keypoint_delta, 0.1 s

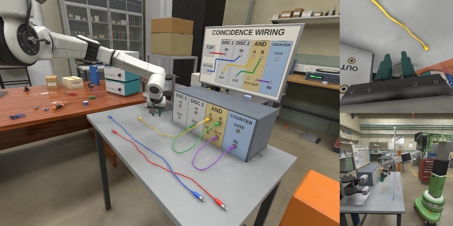R -57 375 884, -1 86 52, -100 0 -2, 25. Base. Camera 457, 2 39 92, 100 -5 0

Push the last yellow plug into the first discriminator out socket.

R481505522484500507477500490 B500500500
